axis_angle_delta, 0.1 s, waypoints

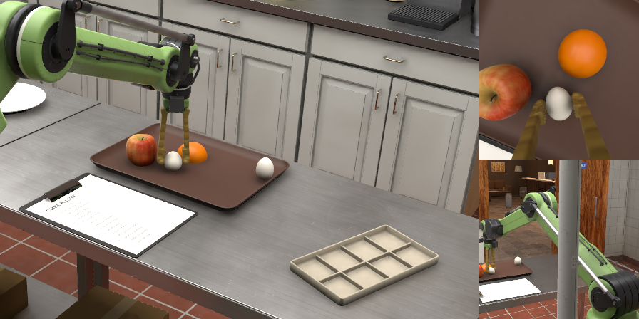R 1014 134 37, 0 0 -100, 63 -77 0, 41. Camera -419 -840 867, 79 44 -43, 51 -86 7

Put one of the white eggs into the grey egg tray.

position: 0.0 0.0 0.1; rotation: -0.01 -1.00 0.08 0.1; gripper: 3.6
